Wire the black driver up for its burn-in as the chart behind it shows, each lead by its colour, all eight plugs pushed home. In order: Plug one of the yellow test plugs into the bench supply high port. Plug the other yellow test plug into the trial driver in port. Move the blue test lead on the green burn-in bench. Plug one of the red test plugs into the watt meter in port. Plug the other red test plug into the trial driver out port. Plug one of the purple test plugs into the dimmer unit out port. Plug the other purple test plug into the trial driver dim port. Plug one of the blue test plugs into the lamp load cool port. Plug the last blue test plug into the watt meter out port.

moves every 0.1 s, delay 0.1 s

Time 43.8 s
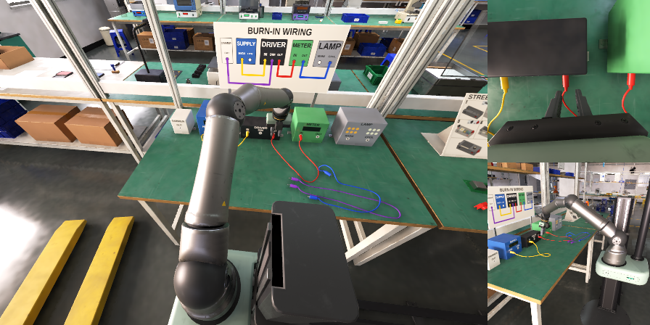C547 R543648432500598522600500503025e492559349 E416548

R511494445502470500500
R511497445502468501500
R510499446502467502500
R510501446502466502500
R511503445502466502500
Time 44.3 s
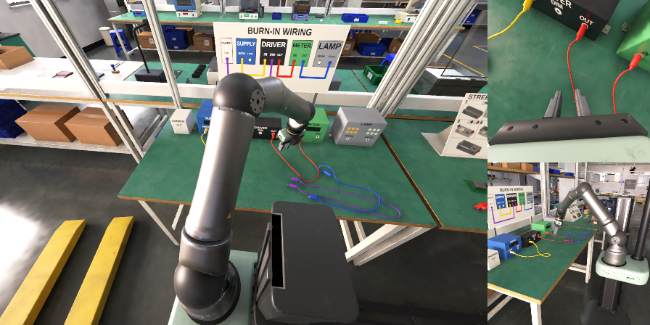C547 R549646402485596523582499558025e504544331 E416548

R512504445502467502500
R512507446501470503500e517496484
R511510449500475503500
R508513461500483501500
R506514475500491500500
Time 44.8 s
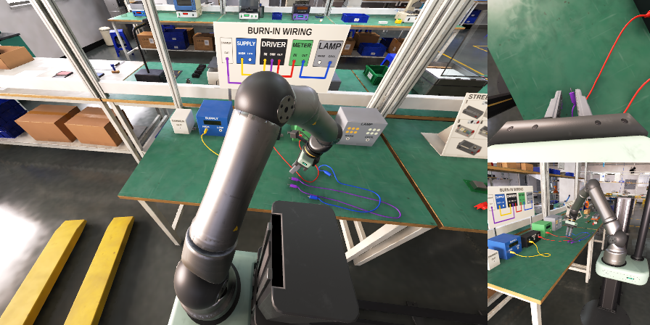C547 R555650372470595513539500592025e513542322 E416548

R503509488500496500500
R501503496
hold
hold
hold
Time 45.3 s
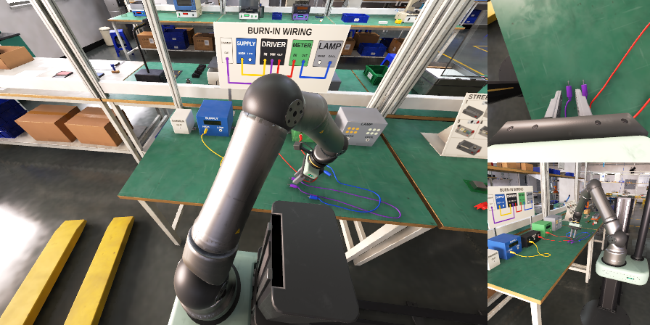C547 R556653368470595511534499594025e514542322 E416548

R500511500
R499521500
R499524500
R500521500500500500500
R501516500
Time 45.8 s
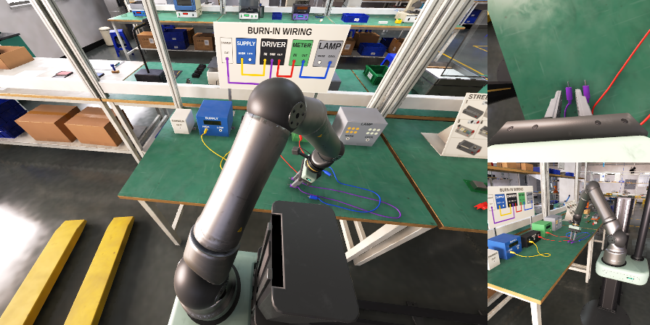C547 R556662368470595511534500594025e518546325 E416548

R500511500
hold
R500501500500500500474
hold
hold
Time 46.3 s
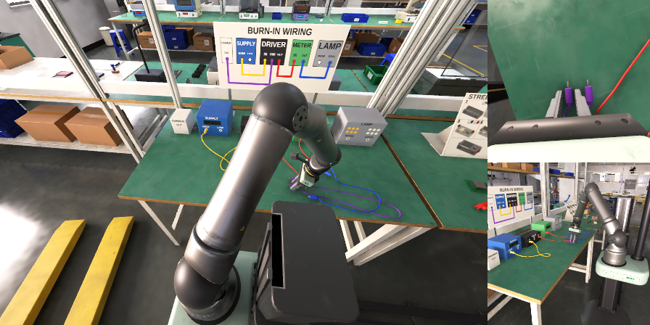C547 R556666368470595511533500594013e519547326 E416548

hold
hold
hold
R489488506500502500500
R476477513500504500500
R461477519500506500500
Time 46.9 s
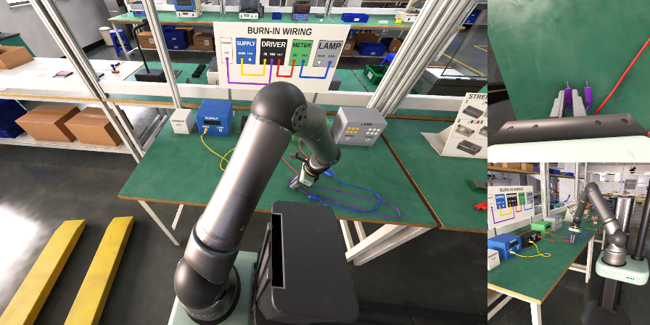C547 R553662369470595512536500593013e514544325 E416548

R450482524500509500500
R444486527500512500500
R444489528500513501500
R445492529500514501500
R445494529500515500500
